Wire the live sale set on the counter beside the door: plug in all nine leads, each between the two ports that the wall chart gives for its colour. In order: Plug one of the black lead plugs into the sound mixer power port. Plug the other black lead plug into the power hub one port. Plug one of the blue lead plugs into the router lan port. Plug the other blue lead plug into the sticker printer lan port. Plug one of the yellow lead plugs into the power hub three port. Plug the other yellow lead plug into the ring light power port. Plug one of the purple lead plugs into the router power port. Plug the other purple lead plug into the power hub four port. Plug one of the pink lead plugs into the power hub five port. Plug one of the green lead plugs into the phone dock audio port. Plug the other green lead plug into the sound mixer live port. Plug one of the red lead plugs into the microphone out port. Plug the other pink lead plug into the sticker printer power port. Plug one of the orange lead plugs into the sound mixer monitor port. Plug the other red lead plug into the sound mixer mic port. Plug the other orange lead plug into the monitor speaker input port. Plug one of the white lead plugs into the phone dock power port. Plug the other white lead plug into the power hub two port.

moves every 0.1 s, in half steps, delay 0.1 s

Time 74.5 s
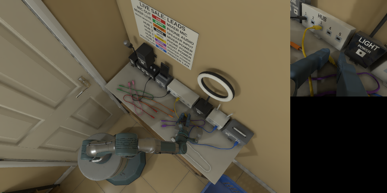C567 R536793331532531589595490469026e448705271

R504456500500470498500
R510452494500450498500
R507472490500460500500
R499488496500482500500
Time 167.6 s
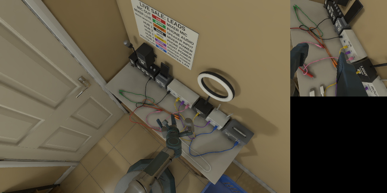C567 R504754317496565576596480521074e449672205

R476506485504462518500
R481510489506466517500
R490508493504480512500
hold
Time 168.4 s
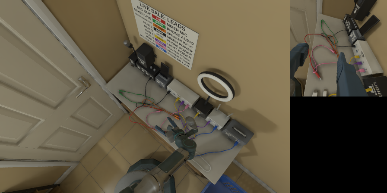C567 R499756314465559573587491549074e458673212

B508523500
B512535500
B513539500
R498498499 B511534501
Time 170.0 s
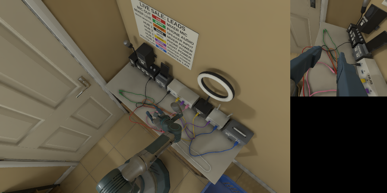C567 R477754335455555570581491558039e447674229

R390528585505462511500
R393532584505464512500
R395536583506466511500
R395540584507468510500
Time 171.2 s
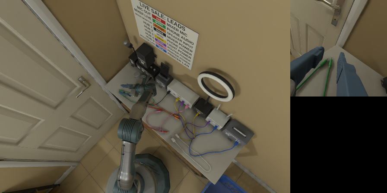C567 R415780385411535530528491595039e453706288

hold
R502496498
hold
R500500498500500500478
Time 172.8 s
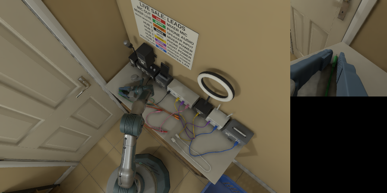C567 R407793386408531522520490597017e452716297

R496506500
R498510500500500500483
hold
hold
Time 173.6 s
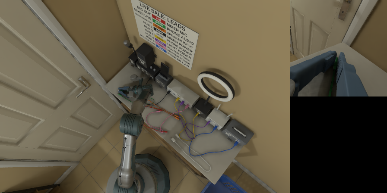C567 R406794386407531522519490598007e451717298

hold
R500494500
R500480500500502496500
R504452500503506494500
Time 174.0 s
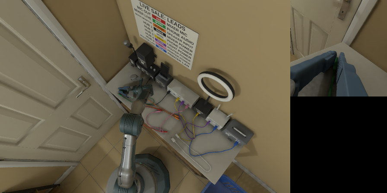C567 R406794386408531522520490597007e451717298

R512430497501514490500
R524418498495528484500
R534418498487540477500
R544426498485548477500
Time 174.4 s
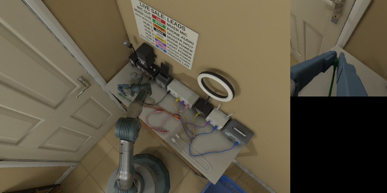C567 R410780387415540534533490594007e449705289

R549436499486552476500
R554448498488552481500
R557456496491554484500
R560468496492554486500
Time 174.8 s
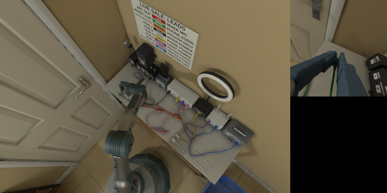C567 R420768387439555557564491577007e445688270

R561476496492556489500
R564484495493556492500
R566490494496556493500
R568498494498554493500
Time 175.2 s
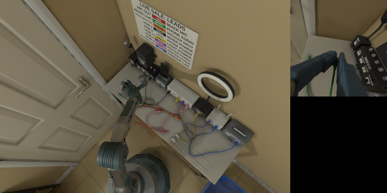C567 R433763386469561573588490546007e441681257

R567506495500554496500
R568514495502554496500
R568518493503554497500
R566524495507552496500
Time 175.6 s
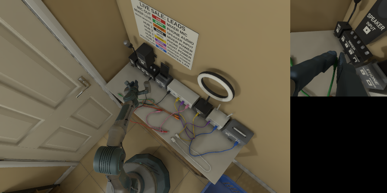C567 R447765386500561579599487510007e438679252

R567532494507552495500
R565536496509550495500
R564540495510548494500
R562542498516546491500
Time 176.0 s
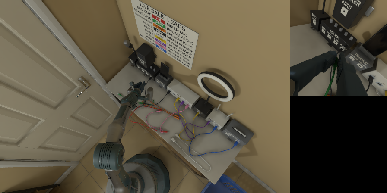C567 R461771385530556577595486473007e437681256

R558542500517544490500
R555542502520540488500
R552540504524538488500
R543536506524532489500
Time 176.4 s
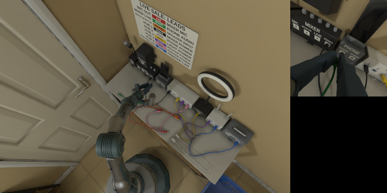C567 R473780386556543571582486444007e435687268

R537528508520524491500
R522516506513514495500
hold
hold
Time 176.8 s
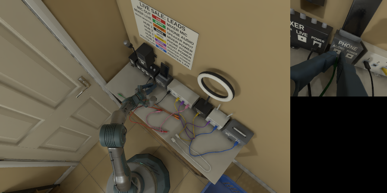C567 R479785388568531566571490431007e435695280

hold
hold
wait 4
R510496506501500497500
R516496514
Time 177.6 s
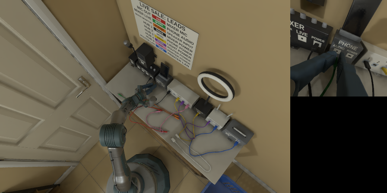C567 R479785387568531566571490431007e434695280

R516498515
R511496508502500499500
R507496506
R507496506
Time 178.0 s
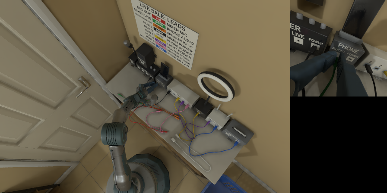C567 R482785390569530566571489431007e436697282

R507496506506500495500
R508496503511500490500
R505494502509500491500
hold
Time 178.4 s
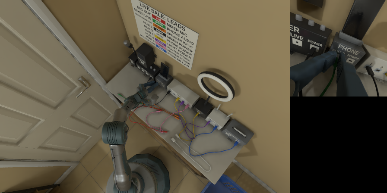C567 R483785392570526567571490430007e436699284

hold
hold
R504494500506500493500
R507494502511500489500
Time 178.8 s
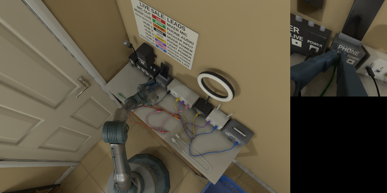C567 R483785392570524567571490430007e436699284

R510494505509500490500
R513494509505500497500
R517494513
R518496515
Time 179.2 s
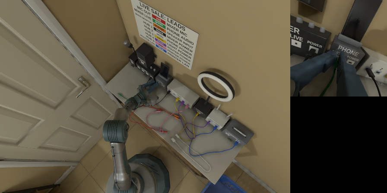C567 R483784392571517569571489430007e436701287

hold
hold
R506498501
R501498496
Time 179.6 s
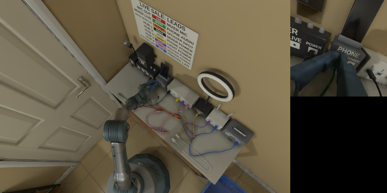C567 R484784393570517569571490430007e437702287

hold
hold
R503498495500502500510
R505496495500502500509
R500486492
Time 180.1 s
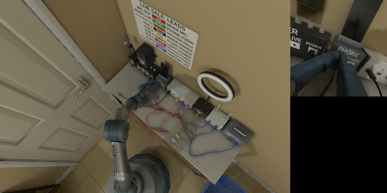C567 R484784393571516569571490430007e436702287

R493474489
R488462484
R486456483498498500500
R482456485489492505500
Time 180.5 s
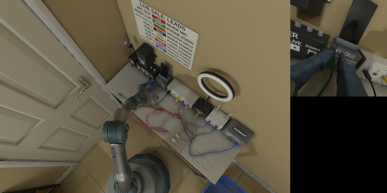C567 R483780391571516568570490430016e436699284

R479460490479486509500
R474466491471480510500
R467474489468474511540
R459480487468468512540
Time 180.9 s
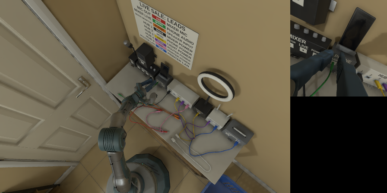C567 R479772389564528572577484438016e435690273

R455482485470464513540
R452482484473460513540
R450482484477458512530
R447484482480456511500
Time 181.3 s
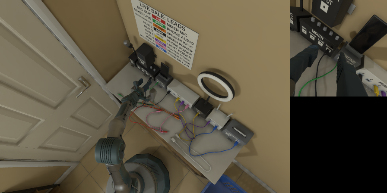C567 R469769387542549577591480463059e437682260

R446488482484454510500
R445488483489452509500
R446490481491450509500
R444492481494450509500
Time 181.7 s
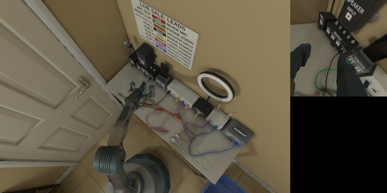C567 R458766383513560579598483497070e439679252

R445494480497450512500
R445494481502448511500
R447494482506448511500
R450496484512450513500
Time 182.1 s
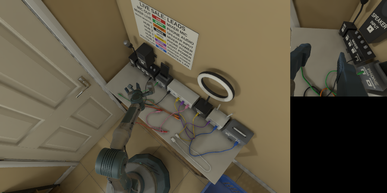C567 R446765380480561576594489533070e441678250

R454498483516452517500
R457500484521454518500
R462500486524456518500
R469506488525462520500
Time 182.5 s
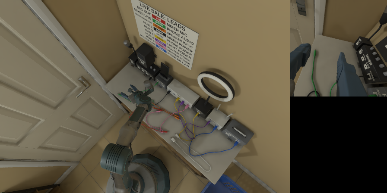C567 R436765376449550570578492562070e446681255

R477510490523470520500
R488510493516484514500
R495502496507494505500
hold
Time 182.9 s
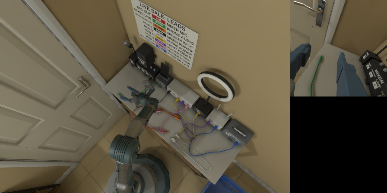C567 R431766375430533563564490576070e451686263

hold
hold
hold
R499500498
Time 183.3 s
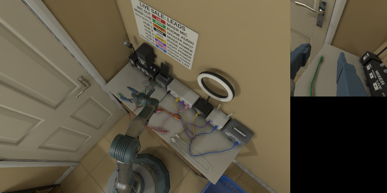C567 R431766374429532563564489576070e452686264

hold
R497500499
hold
R499498498
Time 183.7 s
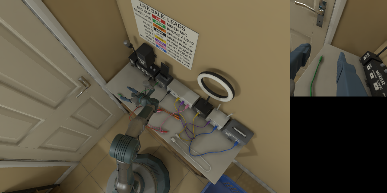C567 R430767375429532563564490576070e452686264

hold
R490496498502498499470
R472492501506496498500
R450508505506492500500
R432538507502490499500
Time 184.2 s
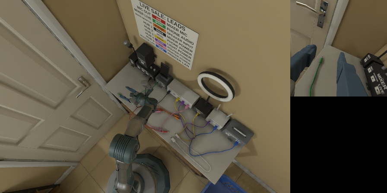C567 R427766375428531563562487577046e451686264

R429564507498490501500
R435570504496490501500
R451562502496492501500
R467550501498494501500
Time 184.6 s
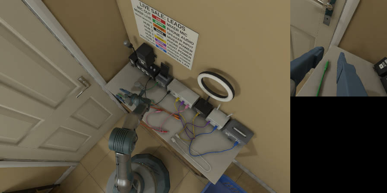C567 R413779377424531557556489582040e448691273

R483532499
hold
R501500496
hold
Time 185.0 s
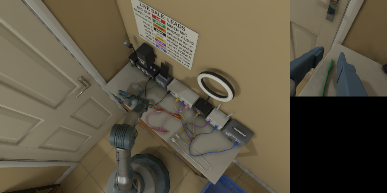C567 R409785377423531555555489583040e447695278

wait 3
R501496498
R501494498
hold
hold
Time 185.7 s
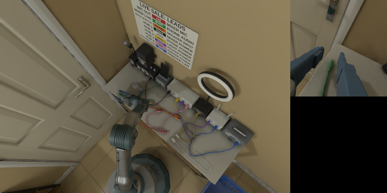C567 R410785377423532555555489583040e447695278

hold
R489518499498498501478
R482536501
R482540503500498500500
R490528501
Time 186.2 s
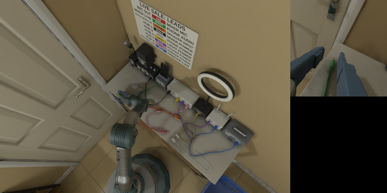C567 R408789377422532554554490584032e447697281

R496520499
R499516498500500500482
R502510499
R502508501500500500500
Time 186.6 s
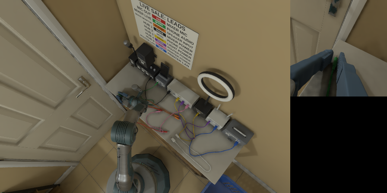C567 R406794378422531554554490584008e446700284

hold
hold
hold
R502496501
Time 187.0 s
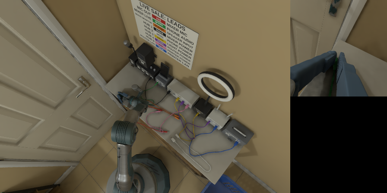C567 R406794378421531554553490584007e447700284

R504482501499502496500
R510462505495510491500
R516446505489518487500
R527446510483526483500
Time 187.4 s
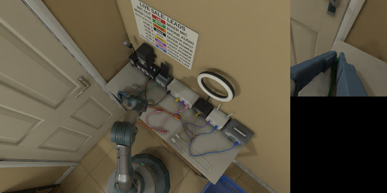C567 R407791379424534555555490583007e446697281

R535454515479534481500
R541462521479540482500
R545466523480544482500
R550470523484548484500
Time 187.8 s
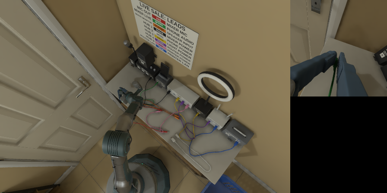C567 R413781382443550565572493569007e441687269

R551474523489548486500
R553482524492550488500
R554488524493552490500
R554492526496554491500
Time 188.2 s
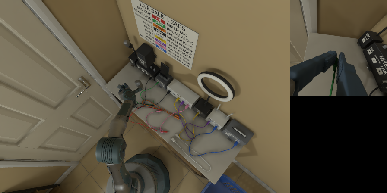C567 R424777388472561574590490542007e437683262

R556496526500554491500
R557502525503552493500
R557504526506552494500
R554510525510554492500
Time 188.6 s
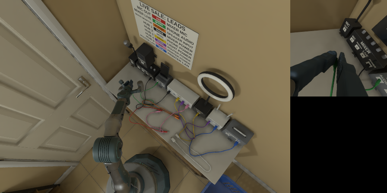C567 R435776394504563578599486506007e433684263

R555512524513554492500
R553516524515552491500
R552518523520550492500
R548522524525548490500
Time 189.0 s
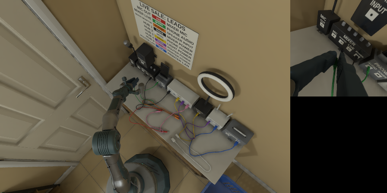C567 R447779399536555575593483468007e429690272

R546524523528546487500
R540522521530540489500
R535520518528532489500
R521512511517518493500
